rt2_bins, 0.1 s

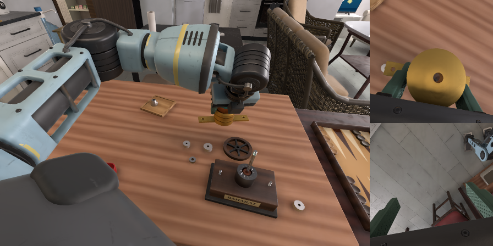R 14 -526 1052, 0 0 -100, 0 100 0, 110. L 598 234 960, 37 33 -87, 68 -74 0, 63. Base. Head 40 42. Camera 187 54 1294, 57 47 -67, 64 -77 0

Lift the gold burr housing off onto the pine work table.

0 128 128 128 128 128 128 0 136 138 113 129 128 135 133 128 128 128 128 128
